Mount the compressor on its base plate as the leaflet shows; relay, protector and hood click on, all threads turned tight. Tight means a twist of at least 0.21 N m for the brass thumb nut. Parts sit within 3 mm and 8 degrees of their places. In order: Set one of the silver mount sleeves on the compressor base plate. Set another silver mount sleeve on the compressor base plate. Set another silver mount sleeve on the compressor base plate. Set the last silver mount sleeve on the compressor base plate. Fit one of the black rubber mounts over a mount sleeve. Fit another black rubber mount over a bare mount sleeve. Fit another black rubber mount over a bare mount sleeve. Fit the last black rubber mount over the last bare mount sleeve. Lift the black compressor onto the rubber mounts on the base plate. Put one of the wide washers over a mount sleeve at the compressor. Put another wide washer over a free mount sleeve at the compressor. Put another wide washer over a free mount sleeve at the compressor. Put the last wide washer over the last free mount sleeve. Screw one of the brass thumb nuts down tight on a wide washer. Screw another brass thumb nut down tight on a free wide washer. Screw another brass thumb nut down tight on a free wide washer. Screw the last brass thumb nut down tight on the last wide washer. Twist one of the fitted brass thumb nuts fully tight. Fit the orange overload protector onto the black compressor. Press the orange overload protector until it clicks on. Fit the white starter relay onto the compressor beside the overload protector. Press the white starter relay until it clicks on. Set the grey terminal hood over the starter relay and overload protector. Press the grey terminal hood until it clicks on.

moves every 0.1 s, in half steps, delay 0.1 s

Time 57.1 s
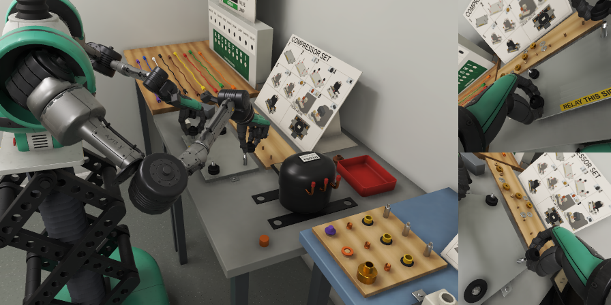C532 R513650492500600500557500582025t515526624i523565625m506567625r490543556l478542551e464611395 L469659531500600500414500450026t515475624i524434626m506433625r490457556l478458551e389616581

R489514496 L500516500t500497500i500502500m500501500
R499520498 L500510500t500501500i500499500m500499500
R504520500 Lt500501500m500499500
R503516501 Lt500501500i500498500m500498500
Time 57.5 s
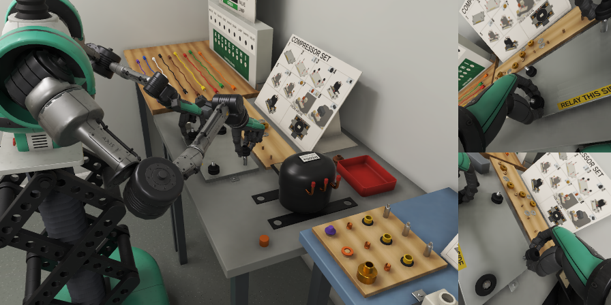C532 R511653491500600500557500582025t515526624i523565625m506567625r490543556l478542551e463612394 L469662531500600500414500450028t515476625i525434626m506432625r490457556l478458551e389617581

R503510501 Lt500502500i500497500m500497500
R504506503 L500496500t500505500i500492500m500494500r500501501l500501501e503492505
R497502504 L500476500i499491500m500496500r500501502
R493502503 L501454502t500502500r500502506l500501504
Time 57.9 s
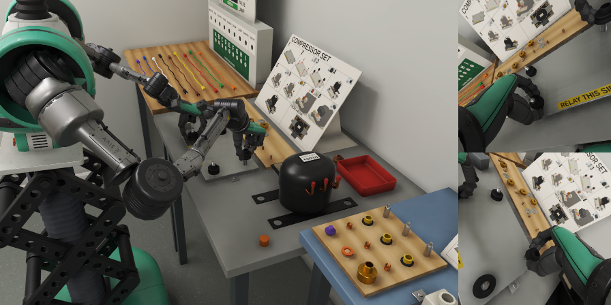C532 R512656492500600500557500582025t514526624i523565625m506568625r490543556l478542551e463612395 L469662531500600500414500450035t515479624i525430626m506428625r490457556l478458551e389617581

R492502497 L500444500i499499500r500501504l501503505
R497502490 L500446500r500502506l501501506
R504504494 L500466500r500501505
R508504498 L500486500l500499503
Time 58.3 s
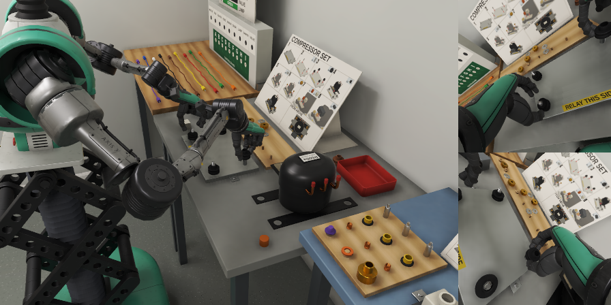C532 R511656491500600500557500582026t514526624i524566625m506568625r490543556l478542551e462612394 L469652531500600500414500449040t515481624i523425626m506426625r490459561l478461556e391614582

R504502503 Lr500500502
R497500504 Lr500500501
Ll501501501
hold
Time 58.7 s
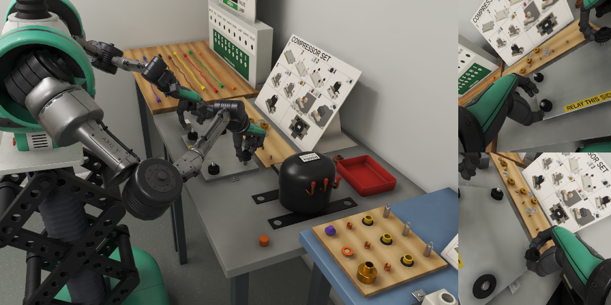C532 R511657491500600500557500582026t515526624i524566625m506568625r490543556l478542551e462612395 L469650531500600500414500450040t515481624i523425626m506426625r490460566l478460559e391614582

hold
hold
L507494481
L514488460
L524482435
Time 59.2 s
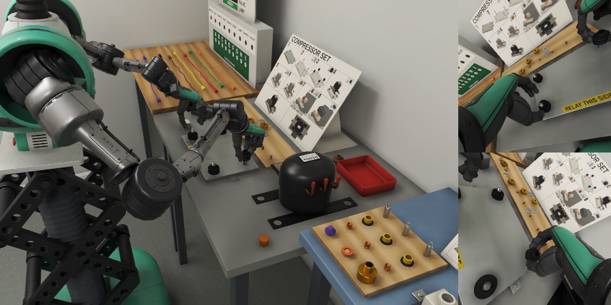C532 R511656492500600500557500582026t515526624i524566625m506568625r490543556l478542551e462612395 L470649529500600500414500449040t515481624i523425626m506426625r490460566l479461560e392614582

L529478422e572516446
L525480428e564508449
L519484447
L511492472
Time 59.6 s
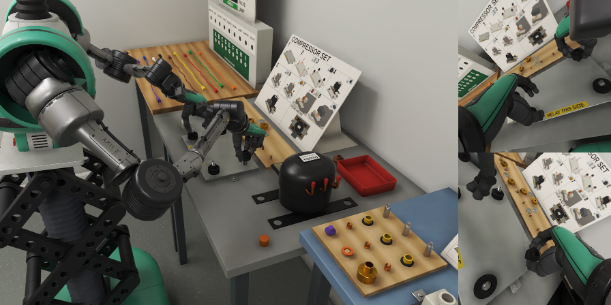C532 R511657491500600500557500582026t515526624i524566625m506568625r490543556l478542551e462613395 L475646515499600500414500449040t515481624i523425626m506426625r490460566l479461560e405618572

L502498490
hold
hold
R499508498 L492500524
